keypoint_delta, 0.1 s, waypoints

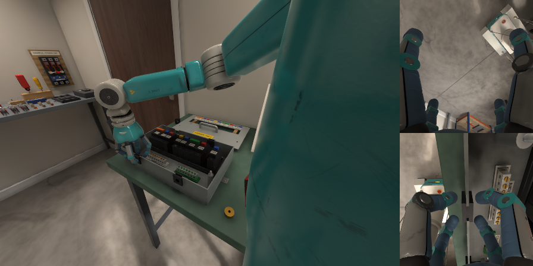R -218 299 361, 4 100 1, 97 -4 23, 36, tips 0 -25 123, 25 0 123, 0 25 123, -24 0 123. L -471 -79 -70, 0 100 0, 50 0 87, 126, tips 0 73 123, 73 0 123, 0 -73 123, -73 0 123. Base. Head -60 30. Camera 368, 0 50 87, 100 0 0

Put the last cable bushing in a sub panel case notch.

R518450520498501509510499491t500500499i501500500m500500500 L501501499499499500499499500 B500500500 E504500
